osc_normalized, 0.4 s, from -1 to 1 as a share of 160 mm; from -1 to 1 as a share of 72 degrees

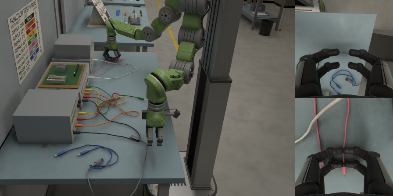R 459 -466 -4, 0 0 -100, 92 -39 0, 0, tips 19 -7 130, 18 6 130, -18 7 128, -18 -8 128. L 249 545 86, 0 0 -100, 0 100 0, 20, tips 18 18 130, 18 -18 131, -18 -18 130, -18 18 131. Base. Camera 354 1445 781, -7 -87 -49, -100 5 5

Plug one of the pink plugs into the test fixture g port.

[0.003, -0.001, 0.023, 0.000, 0.000, 0.000, 1.00, 0.000, 0.007, -0.006, 0.000, -0.005, -0.010, 0.000, -0.009, -0.008, 0.000, 0.009, -0.009, 0.000, 0.000, 0.000, 0.000, 0.000, 0.000, 0.68, 0.000, 0.000, 0.000, 0.000, 0.000, 0.000, 0.000, 0.000, 0.000, 0.000, 0.000, 0.000, 0.000, 0.000, 0.000]
